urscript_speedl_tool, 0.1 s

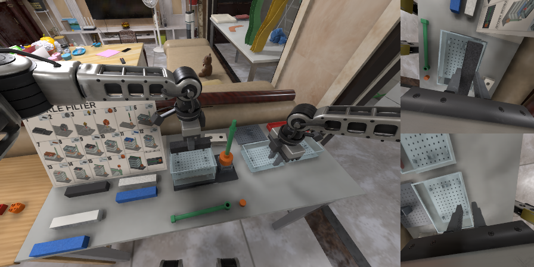R 277 476 304, 0 100 0, 23 0 -97, 22. L -33 381 310, 0 100 0, -19 0 98, 28. Base. Camera 1313, 0 74 68, 100 0 0

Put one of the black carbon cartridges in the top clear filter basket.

speedl(in_tool([0.000, 0.000, 0.000, 0.00, 0.00, 0.00]), a=5) # right
rq_move(205) # right
speedl(in_tool([-0.001, 0.005, 0.026, 0.00, 0.00, 0.00]), a=5) # left
rq_move(255) # left
set_base([0.000, 0.000, 0.00])
